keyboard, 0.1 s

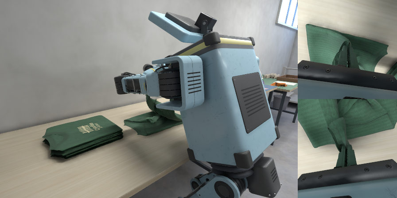R 1 344 1176, 1 100 1, -78 1 -63, 3. L 154 344 990, 1 100 -1, -78 0 -63, 4. Base. Camera 484, 1 29 96, 100 -2 0

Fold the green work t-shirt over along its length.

R> x1 L> x1 B 0 3 0.0
